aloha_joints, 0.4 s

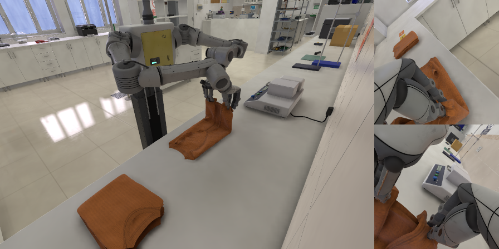R joints 72 40 -67 94 104 -50 -33, 644 23 150, 0 15 -99, -2 99 15, 0, tips 17 42 135, 26 55 136, 7 55 136, -11 51 131. L joints 63 47 -62 124 80 -64 -3, 512 22 151, -1 7 -100, -2 100 7, 0, tips 17 -40 135, 25 -54 136, 6 -55 137, -11 -51 132. Torso joints 814. Base. Camera 1075 -676 571, -61 57 -55, 70 71 -4
[1.092, 0.816, -1.075, 2.169, 1.389, -1.118, -0.048, 0.00, 0.017, -0.040, 0.135, 0.025, -0.054, 0.136, 0.006, -0.055, 0.137, -0.011, -0.051, 0.132, 1.250, 0.698, -1.163, 1.638, 1.807, -0.870, -0.584, 0.00, 0.017, 0.042, 0.135, 0.026, 0.055, 0.136, 0.007, 0.055, 0.136, -0.011, 0.051, 0.131, 0.814, 0.000, 0.000, 0.000]

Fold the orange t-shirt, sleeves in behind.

[1.210, 0.695, -1.087, 2.115, 1.398, -1.191, 0.060, 0.00, 0.024, -0.087, 0.108, 0.018, -0.028, 0.122, 0.005, -0.038, 0.127, -0.011, -0.051, 0.132, 1.222, 0.818, -1.081, 1.673, 1.939, -0.915, -0.688, 0.00, 0.023, 0.088, 0.108, 0.018, 0.028, 0.122, 0.006, 0.040, 0.128, -0.011, 0.052, 0.131, 0.814, 0.000, 0.000, 0.000]
